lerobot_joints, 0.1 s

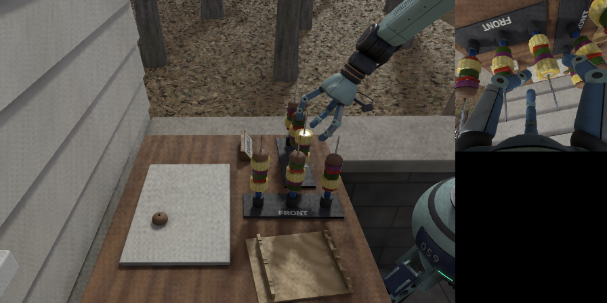R joints 77 5 131 62 43 -147, 194 -364 175, 51 -14 -85, 80 44 41, 55, tips 0 -8 147, 53 31 147, -33 19 147. Torso joints 211. Base. Camera 724 314 656, -31 -76 -57, -92 38 -1
{"j1.pos": 76.6, "j2.pos": 4.5, "j3.pos": 131.1, "j4.pos": 62.4, "j5.pos": 42.6, "j6.pos": -147.2, "grip.pos": 39, "thumb_x.pos": 0.0, "thumb_y.pos": -7.9, "thumb_z.pos": 146.7, "index_x.pos": 53.0, "index_y.pos": 31.0, "index_z.pos": 146.7, "middle_x.pos": -32.6, "middle_y.pos": 18.6, "middle_z.pos": 146.8, "t1.pos": 210.6, "forward.pos": 0.0, "left.pos": 0.0, "turn_left.pos": 0.0}

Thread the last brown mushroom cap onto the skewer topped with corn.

{"j1.pos": 73.9, "j2.pos": 2.4, "j3.pos": 127.2, "j4.pos": 57.4, "j5.pos": 43.9, "j6.pos": -138.0, "grip.pos": 39, "thumb_x.pos": 0.0, "thumb_y.pos": -8.0, "thumb_z.pos": 146.8, "index_x.pos": 53.1, "index_y.pos": 31.0, "index_z.pos": 146.6, "middle_x.pos": -32.9, "middle_y.pos": 18.6, "middle_z.pos": 146.9, "t1.pos": 210.6, "forward.pos": -0.1, "left.pos": -0.1, "turn_left.pos": 0.0}
